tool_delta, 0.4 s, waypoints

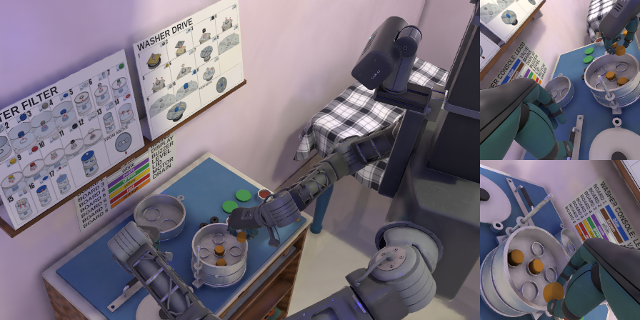R 88 1239 1003, 6 96 27, -97 -1 25, 12, tips 15 28 125, 15 65 125, 6 43 67, -10 41 59. L -150 1144 834, 0 100 0, -8 0 -100, 26, tips 15 -26 124, 21 -67 126, 4 -67 125, -13 -68 121. Base. Camera 1390, 5 68 73, 100 -7 0

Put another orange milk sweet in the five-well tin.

R483569513498501491488t501508498i501493498m500500500r500500500 L500500500500500499501t500500500m499500500r500500500 B500500500
